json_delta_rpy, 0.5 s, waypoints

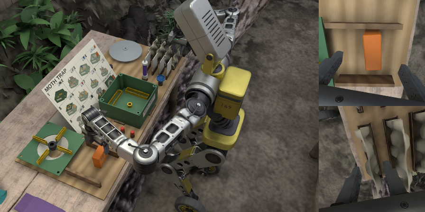R 331 -381 103, 0 0 -100, 100 0 0, 38. L 397 421 145, 1 0 -100, -98 20 -1, 96. Base. Camera -113 1003 1289, 24 -60 -76, -92 -40 3

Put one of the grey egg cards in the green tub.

{"right": {"position": {"x": 0.0, "y": -0.1, "z": 9.3}, "rotation": {"roll": 0.0, "pitch": 0.0, "yaw": 0.5}, "grip": 0.13}}
